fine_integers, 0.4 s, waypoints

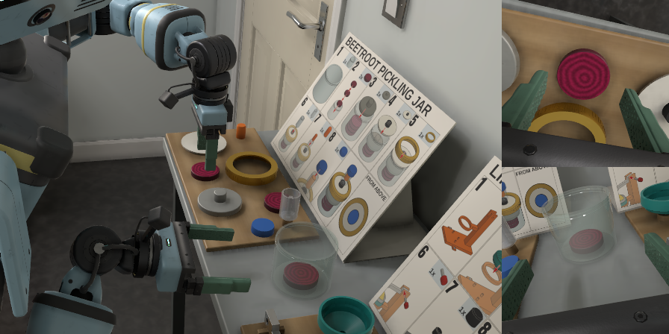R 436 -65 66, 98 -2 -17, -2 -100 -1, 110. L 458 273 56, 0 0 -100, -1 100 0, 72. Base. Camera 228 -792 690, 25 82 -52, 97 -25 8
43560,-6505,6640,24024,-298,20183,11000,45788,27270,5610,90,-31386,-14,7200,0,0,0

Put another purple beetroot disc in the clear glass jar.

43557,-6520,6661,24024,-296,20180,11000,45836,27133,2619,87,-31380,-6,7200,1,14,1
